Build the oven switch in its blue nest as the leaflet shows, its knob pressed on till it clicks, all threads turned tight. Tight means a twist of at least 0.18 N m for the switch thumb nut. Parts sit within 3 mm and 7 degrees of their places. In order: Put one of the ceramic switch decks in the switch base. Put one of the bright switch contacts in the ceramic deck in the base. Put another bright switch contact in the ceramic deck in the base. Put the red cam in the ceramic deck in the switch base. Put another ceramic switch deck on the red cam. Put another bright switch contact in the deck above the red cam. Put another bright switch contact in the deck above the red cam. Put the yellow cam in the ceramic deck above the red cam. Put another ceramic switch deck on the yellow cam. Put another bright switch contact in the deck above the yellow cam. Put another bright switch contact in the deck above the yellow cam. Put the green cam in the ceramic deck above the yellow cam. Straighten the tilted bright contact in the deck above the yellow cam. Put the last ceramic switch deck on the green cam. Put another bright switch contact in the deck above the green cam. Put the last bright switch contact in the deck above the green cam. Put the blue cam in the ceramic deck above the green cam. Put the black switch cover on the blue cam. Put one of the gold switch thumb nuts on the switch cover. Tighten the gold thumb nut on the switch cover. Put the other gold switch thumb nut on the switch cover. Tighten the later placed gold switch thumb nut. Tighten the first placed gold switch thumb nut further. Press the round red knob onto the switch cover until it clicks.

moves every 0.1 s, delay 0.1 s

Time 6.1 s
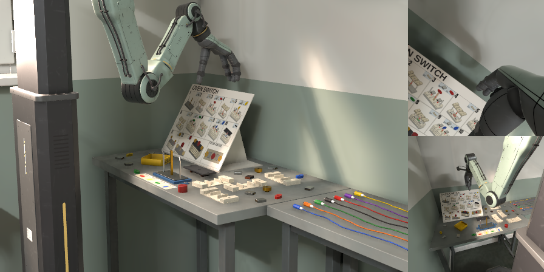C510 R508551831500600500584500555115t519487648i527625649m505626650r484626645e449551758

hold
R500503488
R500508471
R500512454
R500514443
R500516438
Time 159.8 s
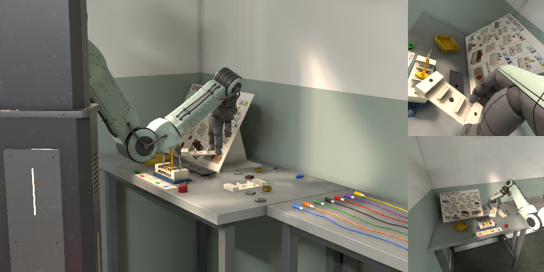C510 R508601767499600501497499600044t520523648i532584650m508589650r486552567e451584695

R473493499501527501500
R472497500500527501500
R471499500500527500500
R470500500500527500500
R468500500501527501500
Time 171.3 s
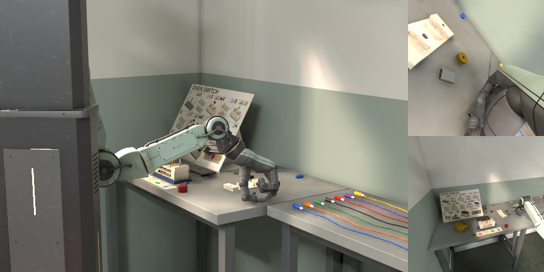C510 R542630707515596475590497543013t522533628i523578630m508552590r486548580e430595675

Rt500503500i501495500
Rt500500499i500499499m500500499r500500499
Rt500502498i500497498m500500497r500500497
Rt501503498m500499496r500500496
Rt501504499i501496499m500500496r500500496
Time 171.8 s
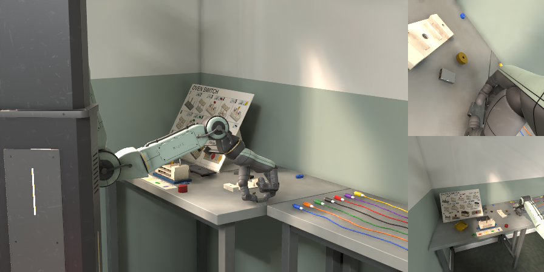C510 R542630707515596475590497543011t522533628i524576630m508552589r486548579e430595675

Rm500500496r500500497
Ri501495498m500500496r500500497
Rm500500496r500500497
Rm500500496r500501497
R500498500m500500496r500501497
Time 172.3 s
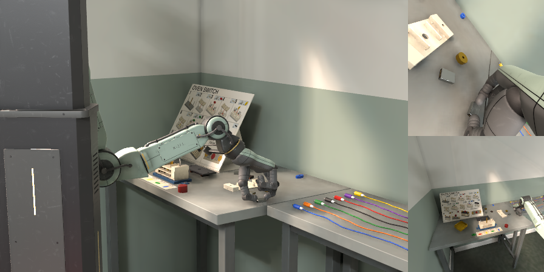C510 R542630707515596475590497543011t523534629i524576631m508552582r486549573e430595675

R500494500
R500491500m500501497r500501497
R500489500
R499484500
R499477501m500501499r500502499
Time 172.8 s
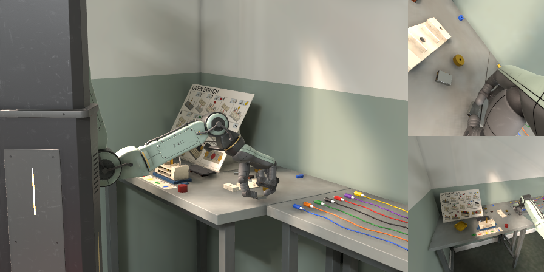C510 R542626707515596475590497543011t523534629i524576631m508553577r486550569e430595676

R496465505499500500500
R491453509498499499500
R483449516498498499500
R475451524497498500500
R468460531497498500500
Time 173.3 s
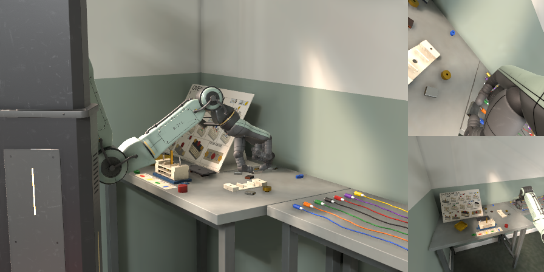C510 R538606711518595474589496545012t523534629i524576631m508554576r486552568e434594679

R463470537498498500500
R459479541498498500500
R456486543497498500500
R455493543497498500500
R455497544498498500500
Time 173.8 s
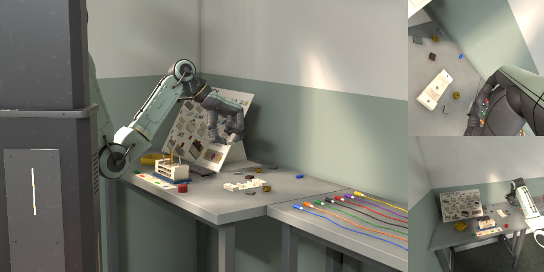C510 R517590730520593470587497548012t523534629i524576631m508554576r486552568e432593688

R454499544498498499500
R454501544498498499500
R455502544498497500500
R456504543498497500500
R458513541498498500500
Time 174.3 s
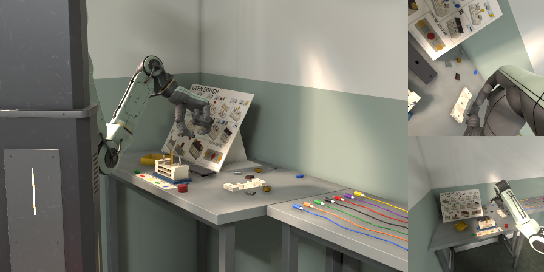C510 R493590754524591467585497552012t523534629i524576631m508554576r486552568e424592696

R462525537498499500500
R475537524499499500500
R490545510
R498541501
R500530499
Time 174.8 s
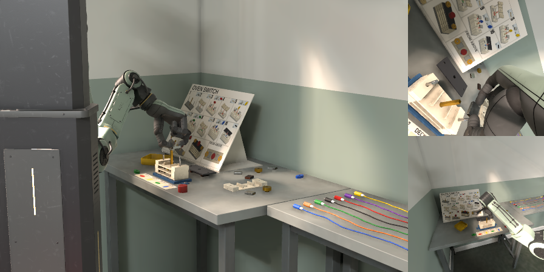C510 R476605769526590464584498554012t523534629i524576631m508554576r486552568e417593697

R501517500
hold
hold
hold
R500500499
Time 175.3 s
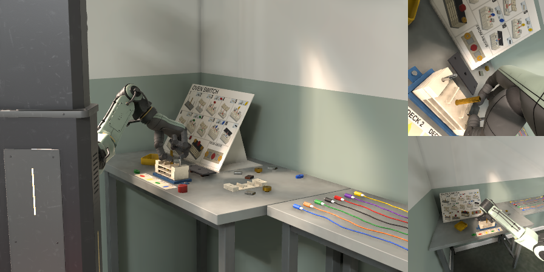C510 R476613769525590465584498554012t523534629i524576631m508554576r486552568e416594694

hold
R500501499
R502503498499499500500
R503504497t499504498
R502504498
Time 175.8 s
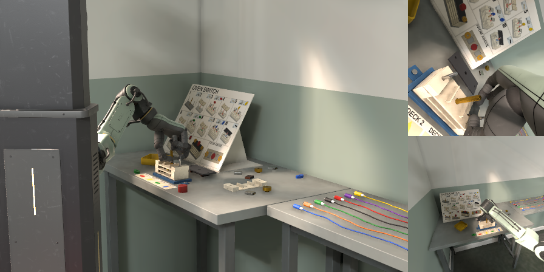C510 R477614769525590464584498555012t523534629i524576631m508554576r486552568e416594693

R500504500500500499500
R499504501
R499504501
R500505501
R501505501
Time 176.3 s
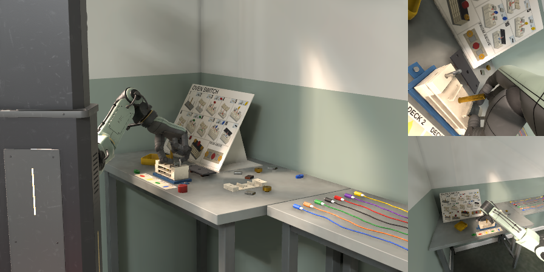C510 R477616768526590464584497555011t522534629i524576631m508554576r486552568e416595692

R500503500
R498502499
R498502499
R499502499
hold
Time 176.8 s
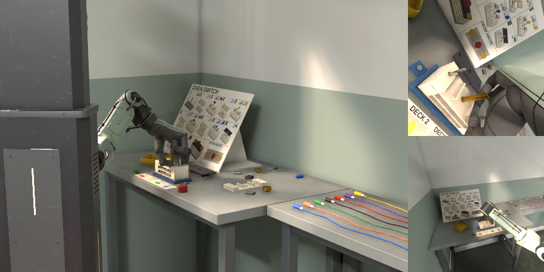C510 R477618768526590464584497555011t522535629i524576631m508554576r486552568e416595691

R501501500
hold
hold
Rt500503498i500496499
Rt500501499i500498499
